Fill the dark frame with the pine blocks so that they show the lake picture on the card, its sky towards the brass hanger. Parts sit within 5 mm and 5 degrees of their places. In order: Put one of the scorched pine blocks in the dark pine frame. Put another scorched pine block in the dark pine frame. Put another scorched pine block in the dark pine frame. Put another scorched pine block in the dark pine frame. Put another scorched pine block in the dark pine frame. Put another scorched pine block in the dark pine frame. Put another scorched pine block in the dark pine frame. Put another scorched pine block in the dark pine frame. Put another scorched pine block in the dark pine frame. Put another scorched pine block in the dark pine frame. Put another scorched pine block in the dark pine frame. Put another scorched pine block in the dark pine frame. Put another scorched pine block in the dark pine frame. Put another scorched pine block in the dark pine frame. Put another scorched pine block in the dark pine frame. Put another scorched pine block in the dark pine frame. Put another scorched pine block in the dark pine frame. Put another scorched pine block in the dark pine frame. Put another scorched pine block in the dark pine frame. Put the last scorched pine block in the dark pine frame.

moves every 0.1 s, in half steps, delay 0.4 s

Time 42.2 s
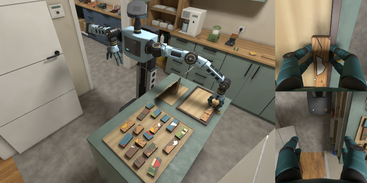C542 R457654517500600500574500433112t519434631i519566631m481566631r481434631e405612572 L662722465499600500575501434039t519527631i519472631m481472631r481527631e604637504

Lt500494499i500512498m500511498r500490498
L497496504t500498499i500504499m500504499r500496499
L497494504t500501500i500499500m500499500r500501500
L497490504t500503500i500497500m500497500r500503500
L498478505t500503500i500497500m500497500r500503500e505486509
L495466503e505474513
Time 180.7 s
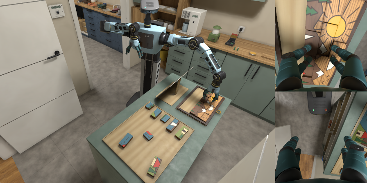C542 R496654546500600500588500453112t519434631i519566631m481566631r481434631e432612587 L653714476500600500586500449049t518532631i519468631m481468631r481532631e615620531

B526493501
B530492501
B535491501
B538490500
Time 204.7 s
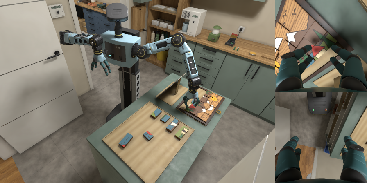C542 R437654481500600500589500455112t519434631i519566631m481566631r481434631e372612520 L609713457513599501401513495048t519533631i519468631m481468631r481533631e574605505

L451498449495404503500
L451498449495404503500
L451498449495404503500
L451498449495402503500
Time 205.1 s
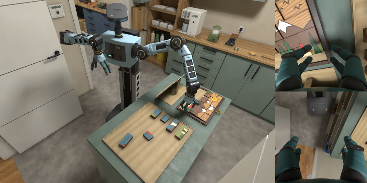C542 R437654481500600500589500455112t519434631i519566631m481566631r481434631e372612521 L601713448508599506416510446048t519533631i519468631m481468631r481533631e571607497

L450498448495402503500
L449498446494402501500
L446498445494404501500
L446498443493404499500
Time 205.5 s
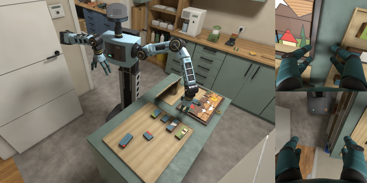C542 R437654481500600500589500455112t519434631i519566631m481566631r481434631e372612521 L594713440504600507454507411048t519533631i519468631m481468631r481533631e570608491

L443498443495404498500
L438498438495404498500
L436498435495406498500e460506449
L436498435495414498500
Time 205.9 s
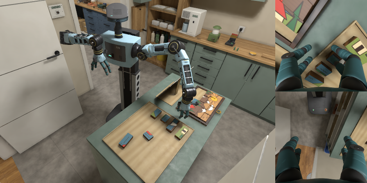C542 R437654481500600500589500455112t519434631i519566631m481566631r481434631e372612521 L586713431500600505505505400048t519533631i519468631m481468631r481533631e567610486

L442498441495426498500
L459498459497450499500
L477498479497472499500
L490498494
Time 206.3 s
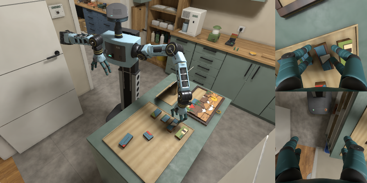C542 R437654481500600500589500455112t519434631i519566631m481566631r481434631e372612521 L577713421500600502554502416048t519533631i519468631m481468631r481533631e563610479

hold
hold
hold
hold
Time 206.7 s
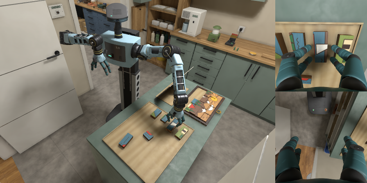C542 R437654481500600500589500455112t519434631i519566631m481566631r481434631e372612521 L570714414500600501575500433048t519533631i519468631m481468631r481533631e557611473

hold
hold
L502496503
hold
hold
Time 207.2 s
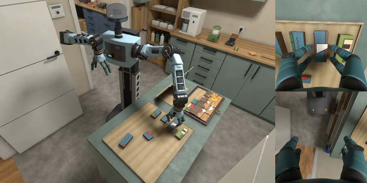C542 R437654481500600500589500455112t519434631i519566631m481566631r481434631e372612521 L570714414500600500575500434048t519533631i519468631m481468631r481533631e557611473

hold
L497526502t500502501i500497500m500498500r500502500
L497550502500502500500
L497558502i500498500m500498500
L499546503
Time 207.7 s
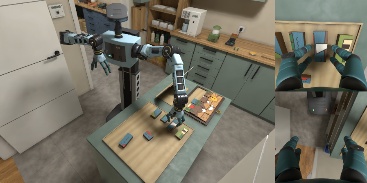C542 R437654481500600500589500455112t519434631i519566631m481566631r481434631e372612521 L571713414500600500575500434048t519533631i519468631m481468631r481533631e557611473

hold
L498510505
hold
hold
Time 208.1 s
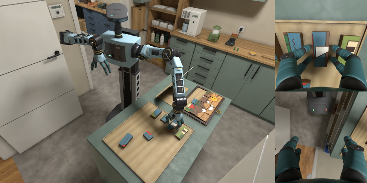C542 R437654481500600500589500455112t519434631i519566631m481566631r481434631e372612521 L570720414500600501574500433053t519535631i519466631m481466631r481534631e557615471

hold
hold
Lt500495500i500505500m500505500r500495500
L499498503
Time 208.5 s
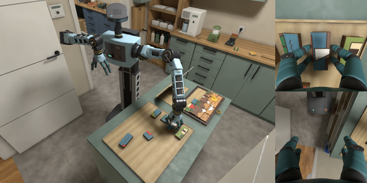C542 R437654481500600500589500455112t519434631i519566631m481566631r481434631e372612521 L570722414500600500574500433053t519535631i519466631m481466631r481534631e557617470

Lt500495500i500505500m500505500r500495500
L499496503t500494500i500505500m500505500r500495500
L499492503t500494500i500505500m500505500r500495500
L499484503t500498500i500501500m500501500r500499500
L500460504t500496498i500508498m500507498r500493498
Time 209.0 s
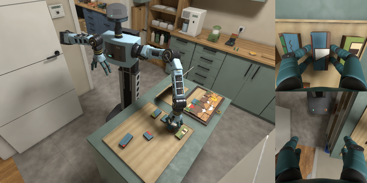C542 R437654481500600500589500455112t519434631i519566631m481566631r481434631e372612521 L570723414500600500574500433045t519531632i519469631m481469631r481531631e557617470

L504438511t500492497i500514497m500514497r500488497
L532426544t500489497i500517496m500517496r500485496
L564430581
L592452616t500490498
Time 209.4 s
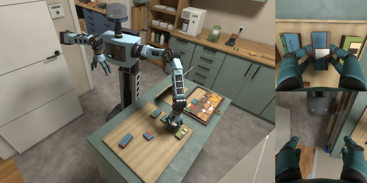C542 R437654481500600500589500455112t519434631i519566631m481566631r481434631e372612521 L570722414500600500574500433042t519528632i519470631m481471632r481529631e557616471

L610472636
L619490647
L620496649
L619500651
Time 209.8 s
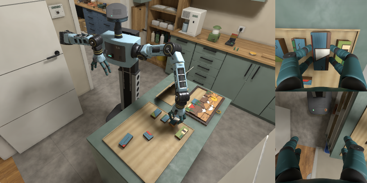C542 R437654481500600500589500455112t519434631i519566631m481566631r481434631e372612521 L576711420500600499574499433039t519527631i519472631m481472631r481528631e559608476

L619500651
L620500653
L621500652
L621504650
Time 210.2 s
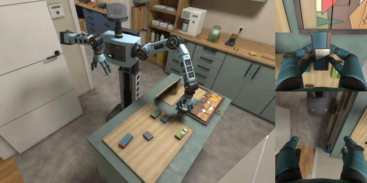C542 R437654481500600500589500455112t519434631i519566631m481566631r481434631e372612521 L594709441500600499574499433039t519527631i519472631m481472631r481528631e565602489

L621506650
L619508647
L613510641
L595512621
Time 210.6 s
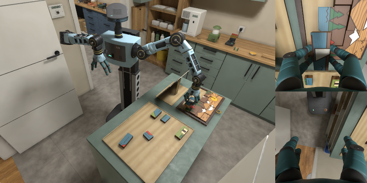C542 R437654481500600500589500455112t519434631i519566631m481566631r481434631e372612521 L612709464500600499575500433039t519527631i519472631m481472631r481528631e570602501

L574512596
L548508561
L525504532
hold
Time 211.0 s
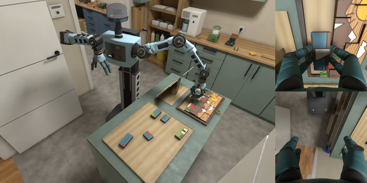C542 R437654481500600500589500455112t519434631i519566631m481566631r481434631e372612521 L631711486499600499575500433039t519527631i519472631m481472631r481528631e576607511

hold
hold
hold
L499522503498500501500
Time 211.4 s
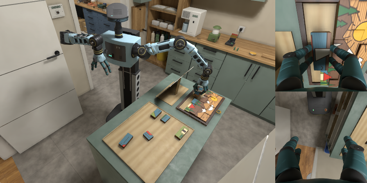C542 R437654481500600500589500455112t519434631i519566631m481566631r481434631e372612521 L638713496500600500575500433039t519527631i519472631m481472631r481528631e579613515

L497544504497502504500
L497554502
L498546501
L496530497
L494518497
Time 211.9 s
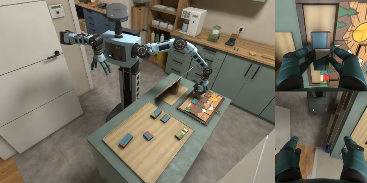C542 R437654481500600500589500455112t519434631i519566631m481566631r481434631e372612521 L639713496500600500574500433039t519527631i519472631m481472631r481528631e579613515

L492508498
hold
hold
hold
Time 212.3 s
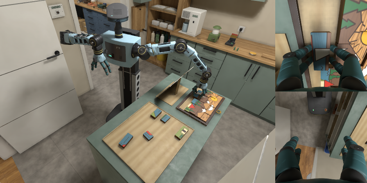C542 R437654481500600500589500455112t519434631i519566631m481566631r481434631e372612521 L638721496498600499574501433039t519527631i519472631m481472631r481528631e581619514

L498498501
hold
L497498502495500496500t500495499i500508498m500508498r500493498
L497496504489500488500t500501500i500501500m500500501r500501500
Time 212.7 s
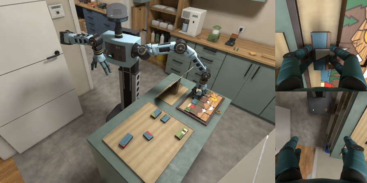C542 R437654481500600500589500455112t519434631i519566631m481566631r481434631e372612521 L638722495499600499574501433039t519527631i519472631m481472631r481528631e581620513

L497492504482500480500t500502500i500498500m500498500r500502500
L498490501477500476500t500504500i500496500m500496500r500504500
L505490497481500478500
L514492488r500502500
L520496482493500492500i500499500
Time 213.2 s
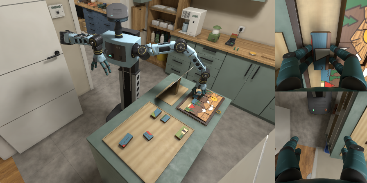C542 R437654481500600500589500455112t519434631i519566631m481566631r481434631e372612521 L638722495502600497574496433041t519529631i519471631m481471632r481529631e580619514

L522498481496500497500
L517500486
L511498491
L504496500
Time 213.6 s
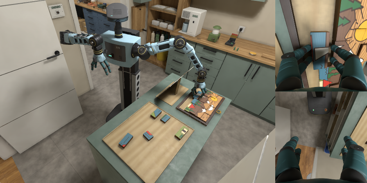C542 R437654482500600500589500455112t519434631i519566631m481566631r481434631e372612521 L639721494512598488573483434048t519532631i519468631m481468631r481532631e579614520

L497494504
L495484507
L491472509i500501500
L489462497
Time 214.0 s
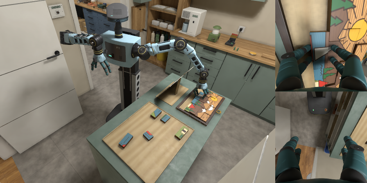C542 R437654481500600500589500455112t519434631i519566631m481566631r481434631e372612521 L642721492513598487573482434049t519532631i519467631m481467631r481532631e580616518

L483458473
L476464436501500502500t500501500
L465476396502500503500
L457490361503500505500
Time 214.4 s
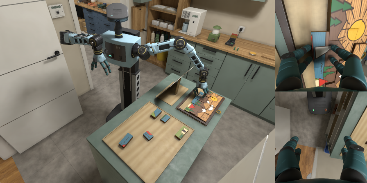C542 R437654481500600500589500455112t519434631i519566631m481566631r481434631e372612521 L641718492513598486573481434048t519532631i519467631m481467631r481532631e579615519

L452496344505500504500
L445500336505502504500
L437500338506502506500
L425500345504502507500
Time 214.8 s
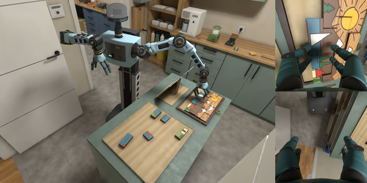C542 R437654482500600500589500455112t519434631i519566631m481566631r481434631e372612521 L638713482512598487573482434049t519532631i519467631m481467631r481532631e577610515

L409500354504502507500
L389500372504500507500
L369498392506500506500
L350498421506502506500
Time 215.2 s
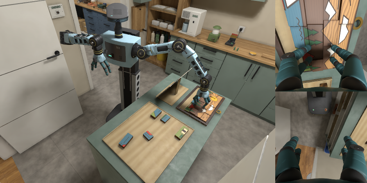C542 R437654481500600500589500455112t519434631i519566631m481566631r481434631e372612521 L629713456509599491573487432049t519533631i519467631m481467631r481532631e575612500

L337498449506502506500
L327498473504502507500
L322500489504502507500
L324504497505502509500
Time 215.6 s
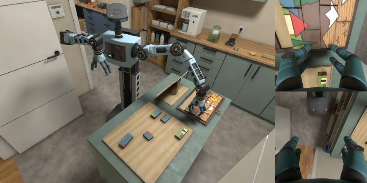C542 R437654481500600500589500455112t519434631i519566631m481566631r481434631e372612521 L612713436506600494573492432049t519533631i519467631m481467631r481532631e572614490

L329510501
L348512502506502506500e463482470
L375512501e469490474
L412510503e479498479
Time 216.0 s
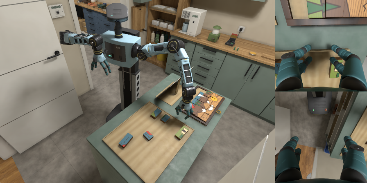C542 R437654481500600500589500455112t519434631i519566631m481566631r481434631e372612521 L586714430504600497572495431049t519533631i519467631m481467631r481532631e566607486

L449504503500500504500e489500488
hold
hold
hold
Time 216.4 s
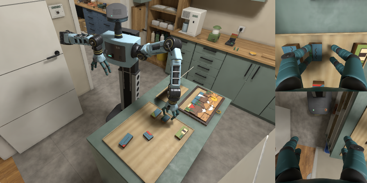C542 R437654481500600500589500455112t519434631i519566631m481566631r481434631e373612520 L563716430502600500572499431049t519533631i519467631m481467631r481532631e559603481

hold
L499520503t500502500i500498500m500498500r500503500
L499538503
L499546503
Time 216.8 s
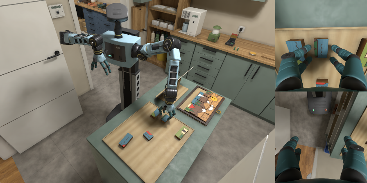C542 R437654481500600500589500455112t519434631i519566631m481566631r481434631e373612521 L558716430500600500572500431049t519533631i519467631m481467631r481532631e557602480

L499538503
L499522503
hold
hold
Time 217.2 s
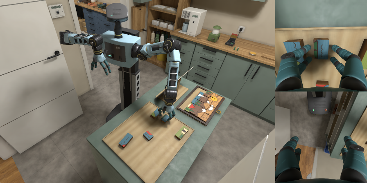C542 R437654481500600500589500455112t519434631i519566631m481566631r481434631e372612521 L558720430500600500572500431052t519534631i519466631m481466631r481534631e558604479

hold
hold
hold
L499500503t500495500i500505500m500505500r500495500
